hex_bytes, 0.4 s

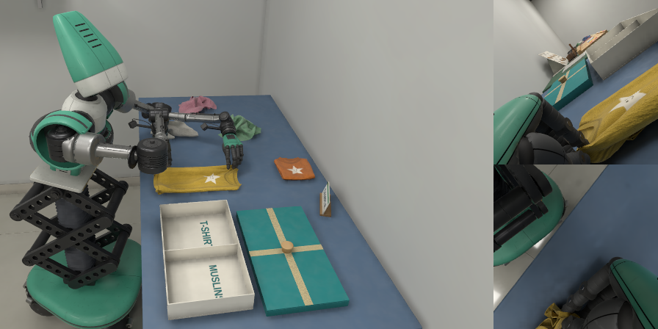R -289 952 1475, 15 73 -66, -15 68 71, 0, tips 16 39 124, 22 53 126, 2 49 124, -13 47 122, -27 49 109. L -7 954 1543, 10 87 -48, -20 50 85, 0, tips 15 -38 126, 22 -53 127, 1 -52 126, -13 -47 122, -27 -48 109. Base. Camera 990, 4 52 85, 100 -7 0

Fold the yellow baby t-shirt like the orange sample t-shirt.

8068C07B57127FC807FFF8008008008008008008008008008008008008008008007F88D17E57998147F2FFF800800800800800800800800800800800800800800800800800800
